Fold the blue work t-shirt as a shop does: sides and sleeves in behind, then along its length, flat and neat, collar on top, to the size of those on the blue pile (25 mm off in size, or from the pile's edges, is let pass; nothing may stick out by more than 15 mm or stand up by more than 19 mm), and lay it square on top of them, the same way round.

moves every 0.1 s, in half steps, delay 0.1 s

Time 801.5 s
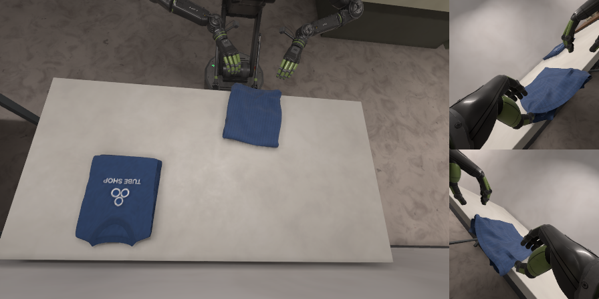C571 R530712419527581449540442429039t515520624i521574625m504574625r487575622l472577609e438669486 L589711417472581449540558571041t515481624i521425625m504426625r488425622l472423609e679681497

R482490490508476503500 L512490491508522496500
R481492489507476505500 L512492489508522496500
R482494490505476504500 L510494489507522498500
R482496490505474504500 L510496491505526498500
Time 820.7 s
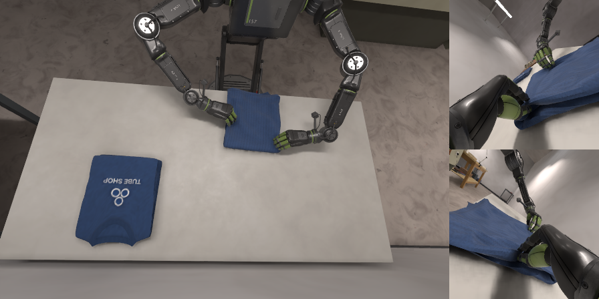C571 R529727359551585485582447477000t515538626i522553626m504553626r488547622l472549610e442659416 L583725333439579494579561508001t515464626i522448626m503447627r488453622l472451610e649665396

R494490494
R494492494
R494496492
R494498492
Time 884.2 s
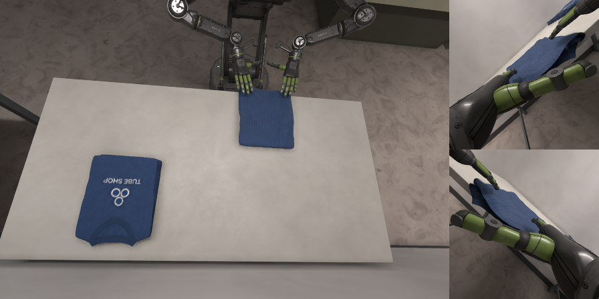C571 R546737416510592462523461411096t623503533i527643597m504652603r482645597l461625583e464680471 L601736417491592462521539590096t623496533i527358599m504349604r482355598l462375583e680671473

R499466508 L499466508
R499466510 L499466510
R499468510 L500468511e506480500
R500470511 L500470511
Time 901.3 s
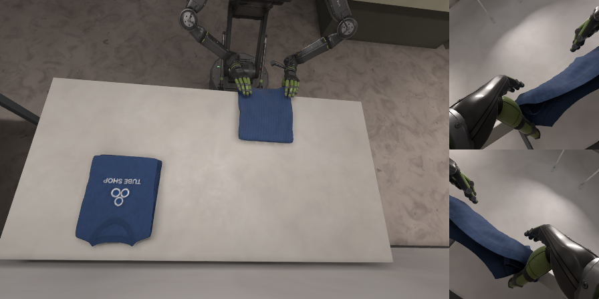C571 R549736401520547414510412454096t515488623i521606624m504606625r487607622l472603603e475698475 L601734401482547413509588546096t515512623i521396625m504393625r487394621l472398603e671690475

R499492504t500518502i500488501m500488500r500488500l500490505 L501492504t500488501i500511500m500512500r500513500l500511505
R499490504m500488500r500488500l500490505 L501490504i500511500m500512500r500513500l500511505
R501490504i500489500m500488500r500488500l500490504 L501490504t500487500i500509499m500512500r500513500l500505502
R501488504502500501500t500498500i500501500m500499500l500497501 L501488503t500495500i500499500m500501500r500505500l500499500e502490494
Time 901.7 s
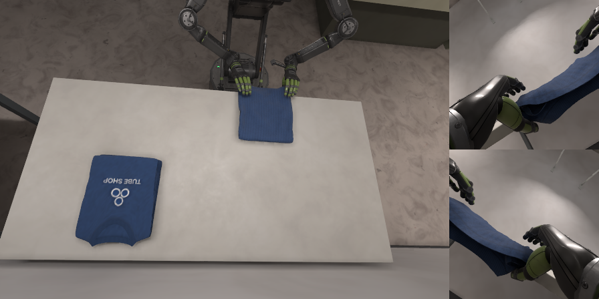C571 R549734401520547414510412454073t515504625i521593625m504593625r487594622l472592608e474697475 L601733402482547414509588546077t515499624i521409625m504407625r487408621l473410609e672689476

R499488504t500505500i500497500m500497500r500493500l500496501 L501488503502500501500t500494501i500503500m500503500r500506500l500502500
R499490504t500509500i500495500m500497500r500495500 L499490504t500495500i500505500m500505500r500503500l500501500
R499490504t500510500 L501492504t500496500i500504500m500505500
R499488504t500508500i500495500m500497500r500498500l500498500 L501490504t500501500m501500500r500503500l500501500
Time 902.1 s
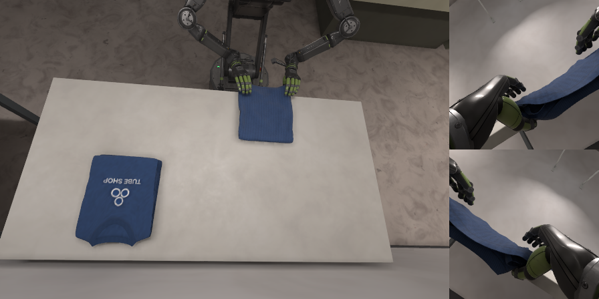C571 R549732402519548414510412453064t515510625i521588626m504589625r487586622l472588609e473696475 L601731402482548414509588547066t515493625i521412625m504412625r487413621l473411609e673688475

R499490502t500509499i500495500m500496500r500497500l500497500 L501490504t500496500i500503500m500501500r500505500l500505500
R499490502t500509499i500495500m500495500r500496500l500497500 L499490504t500501500i500499500m501500500r500501500l500501500
R497488501500500500500t500495499i500501500m500499500r500502500l501501500 L499490502t500496500i500501500m500502500r500501500l500501500
R497488501t499492500 L501490503501500498500t500501500m500502500r500496500l500496500
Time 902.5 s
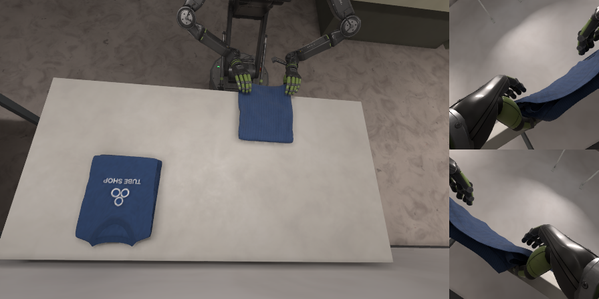C571 R549731402519548415510412453055t516514624i521583626m504585625r487584622l472586609e472696475 L601729403482548414509588547065t515492625i521413626m504412625r487416621l473414609e674687475

R499492504t499490500l501501500 L501490504r500497500
R501494504t500496500l500501500 Ll500499500
Rt500501500l499502500
hold
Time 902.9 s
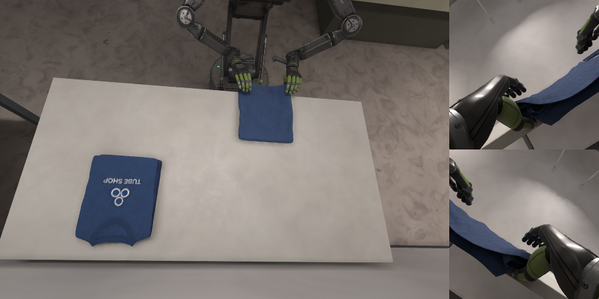C571 R549729403519548414510412453065t515506624i521586626m504586625r487587622l472589609e471695475 L602728403483548414510588547064t515493625i521414626m504413625r487413621l473412609e674686475

Ll500499500
Rt500503500i500498500m500498500r500498500l500498500 Lt500499500i500502500m500502500r500503500l500501500
R499494504t500512500i500489500m500488500r500488500l500488500 L501492504t500489500i500511500m500512500r500512500l500512500
R498486506t500512500i500489500 L500484506i500511500l500511500
R498480506t500504500i500499500m500499500r500495500l500496500 L501480504t500491500i500505500m500505500r500505500l500504499
R501482504t500499500i500498500m500499500r500499500l501500500 L499482504t500497500i500503500m500503500r500502500l500502500
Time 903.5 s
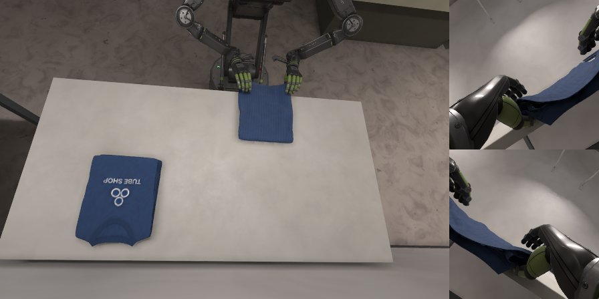C571 R548728403519548414510412453044t515517624i521576626m504576625r487576622l472578609e470694476 L602726404483548414510588547045t515484625i521424626m504424626r487424621l473422609e675685476

R501486503t500500499i500497500m500499500r500494500l500494500 L499486502t500501500m500501500r500506500l500506500
R499490502t500506499i500494499m500495499 L499490502t500496499i500505499m500503499r500507500l500507500
Rt500501500i500498500m500499500r500498500l500499500e500492494 L500494500t500498500i500501500m500501500r500499500l500499500
R500496500t500501500i500498500m500499500r500497500l500498500
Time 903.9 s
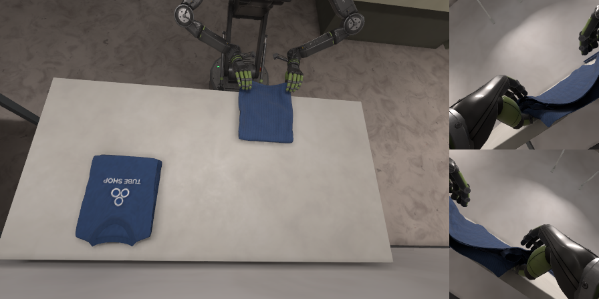C571 R548726403519548415510412453040t515519624i521573625m504575625r487571622l472573609e470693475 L602724404483548414510588547040t515481624i521427625m504426625r487430621l472427609e676684476

R501498498i500501500r500501500l500501500 L501496498
R499500496t500501500l500501500 L501498496
R500498494r500504500l500504500 L500498494
R500498494 L500500494
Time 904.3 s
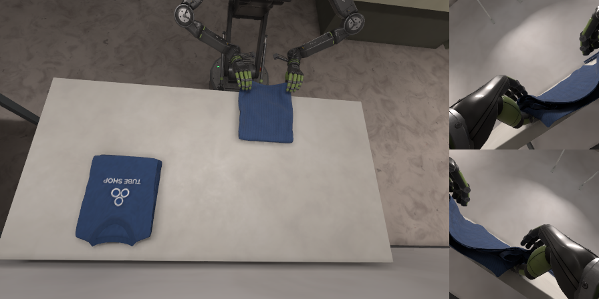C571 R548726402519548415510412453041t515518624i521574625m504574625r487572622l472575610e470693474 L602724403483548414510588547040t515481625i521426626m504426625r487425621l472423609e676684476

R499498496 L499500496
hold
hold
hold
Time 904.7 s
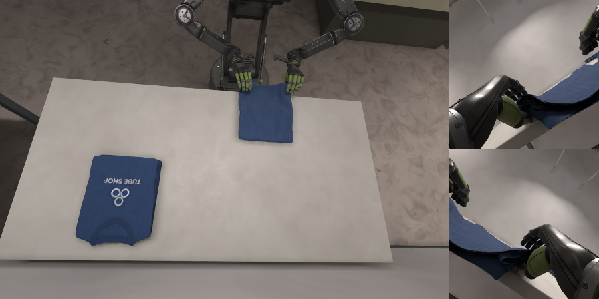C571 R548726401519548414510412453041t515519624i521574625m504574625r487575622l472577610e470693474 L602724402483548414510588547040t515481625i521426626m504426625r487425621l472423609e675684476

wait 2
R498500499 L501498498
R499500496 L499498496497500501500
R500498494496500501500 L500498494
R500498494 L500500494497500501500
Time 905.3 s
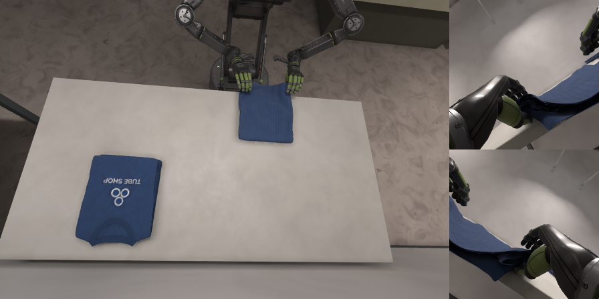C571 R548726400519547414511412454041t515519624i521574625m504574625r487575622l472577610e471693474 L602724401483547414509588546040t515481625i521426626m504426625r487425621l472423609e675685475

R500500494496500499500 L500498494496500501500
R500500494 L499498496
R499498497
L500498500
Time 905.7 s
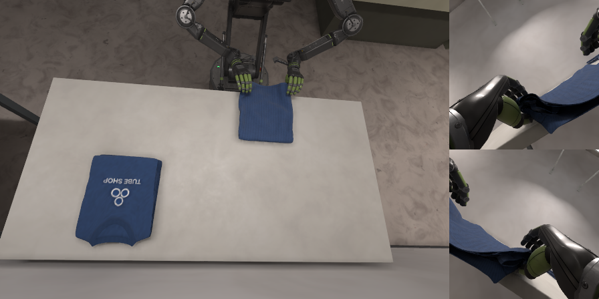C571 R548726399519546413510411456041t515519624i521574625m504574625r487575622l472577610e472693474 L602724399482546413509589545040t515481625i521426626m504426625r487425621l472423609e674685475

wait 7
Rt500505500i500496500m500495500r500495500l500496500 Lt500494500i500506500m500505500r500505500l500504500
R499500502
Ri500496500m500495500r500495500l501496500 L499500502t500494500i500506500m500505500r500505500l500504500
R501500504t500503500i500496500m500495500r500495500l501495500 Lt500494500i500506500m500505500r500505500l500505500
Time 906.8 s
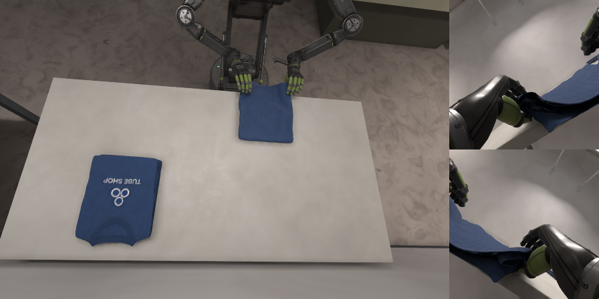C571 R548726399519546413510411456033t515523624i521571625m504570625r487570622l472574610e472694474 L602724399482546413509589545030t515476625i521431626m504430625r487429621l472427609e674685475

Rt500503500i500496500m500495500r500495500 Lt500495500i500506500m500505500r500505500l500505500
Rt500503500i500496500m500495500r500494500l500495500 L499500502t500495500i500506500m500506500r500505500l500505500
R499500502t500503500i500496500m500495500r500494500l500495500 Lt500495500i500506500m500506500r500505500l500505500
Rt500503500i500496500m500495500r500494500l500495500 L501500504t499494500i500506500m500506500r500505500l500505500
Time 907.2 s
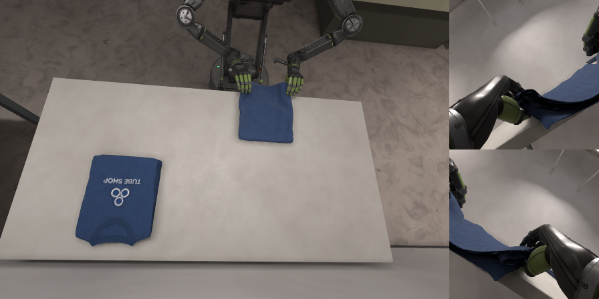C571 R548726399519546413510411456024t515526624i521566625m504564625r487564622l473568610e472694474 L602725399482546413509589545017t516470625i521438626m504437626r487435622l472433609e674686475

R499500502502500501500t500504500i500496500m500495500r500494500l500494500 L501500504502500501500t499494500i500506500m500506500r500505500l500506500
Rt500504500i500495500m500495500r500494500l500494500 Lt500494500i500507500m500506500r500505500l500506500
R499498502t500504500i500495500m500495500r500494500l500494500 Lt500493499i500507499m500506499r500505500l500506500
Rt499504500i500495500m500495500r500494500l500494500 L499498502t500492499i500509498m500506499r500505500l501506500e498494493
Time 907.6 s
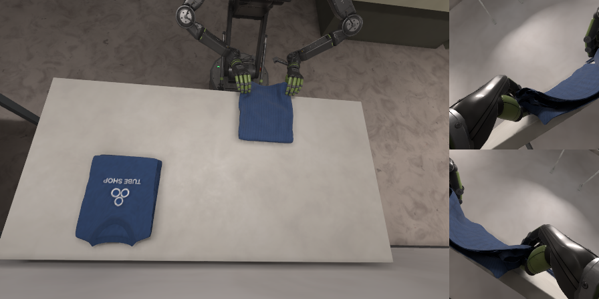C571 R548727399519546414510411455014t516530624i521560625m504558625r487556622l472560610e471694474 L602725400482546413509589546006t515465626i521444627m504444626r487442622l472440609e674686475

R499500502t499504500i500495500m500495500r500494500l500494500 Lt500496499i500509498m500506500r500505500l501506500
R499500502t500505500i500495500m500495500r500494500l500494500 L499498502i499504499m500506500r500505500l500506500
Rt500505500i500495500m500494500l500494500 L499500502m500507499r500505500l500506500
Rt500507500i500494500m500494500l500495499 Lt501481495i499509497m500504497r500506500
